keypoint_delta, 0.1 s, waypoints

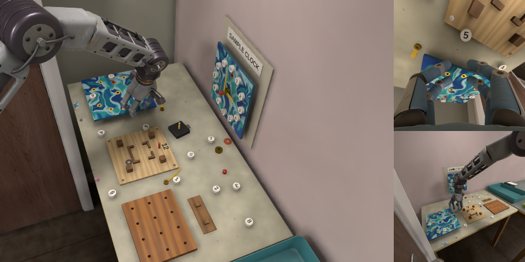R -142 852 898, -24 95 18, -61 0 -79, 29, tips 18 -22 146, 18 22 146, -18 22 146, -18 -22 146. Base. Camera 1723, 5 73 68, 100 -7 0

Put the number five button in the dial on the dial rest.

R520508466505502497507502507t500500500i500500500m500499500r500501500 B500500500
